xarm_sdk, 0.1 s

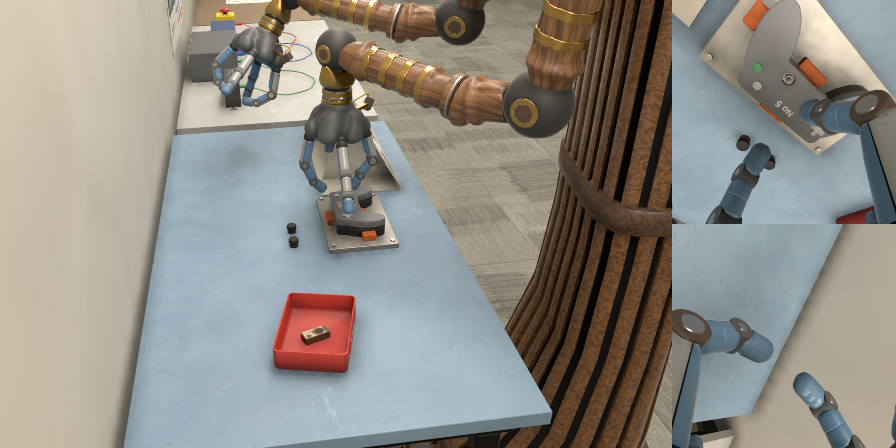R 711 -373 189, 48 31 -82, 88 -17 45, 33, tips 0 -26 163, 143 0 160, 0 26 163, -146 0 158. L 455 -79 105, 1 -1 -100, -99 -16 0, 47, tips 0 33 179, 146 0 157, 0 -33 179, -146 0 157. Base. Camera 422 1212 740, 3 -87 -49, -100 -2 -2
right.set_servo_cartesian([711.1, -372.6, 188.8, 151.3, -21.1, 89.9])
right.set_gripper_position(144)
right.move_thumb(0.0, -26.4, 162.9)
right.move_index(143.2, -0.2, 160.1)
right.move_middle(0.1, 26.2, 162.8)
right.move_ring(-145.9, -0.2, 157.5)
left.set_servo_cartesian([455.1, -79.1, 104.6, -179.7, -0.4, -80.8])
left.set_gripper_position(202)
left.move_thumb(0.0, 33.0, 178.8)
left.move_index(145.7, 0.0, 157.4)
left.move_middle(-0.2, -33.1, 179.2)
left.move_ring(-145.6, 0.0, 157.5)
base.move(0.0, 0.0, 0.0)

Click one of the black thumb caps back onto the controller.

right.set_servo_cartesian([711.6, -372.9, 188.4, 151.4, -21.1, 89.8])
right.set_gripper_position(143)
right.move_thumb(0.0, -26.3, 163.7)
right.move_index(147.0, -0.2, 156.5)
right.move_middle(0.0, 26.0, 162.0)
right.move_ring(-145.9, -0.2, 157.6)
left.set_servo_cartesian([490.4, -69.7, 93.6, -179.9, -0.2, -80.8])
left.set_gripper_position(140)
left.move_thumb(0.0, 28.4, 177.2)
left.move_index(144.3, 0.0, 158.9)
left.move_middle(-0.2, -25.6, 176.6)
left.move_ring(-145.3, 0.0, 158.0)
base.move(0.0, 0.1, 0.0)
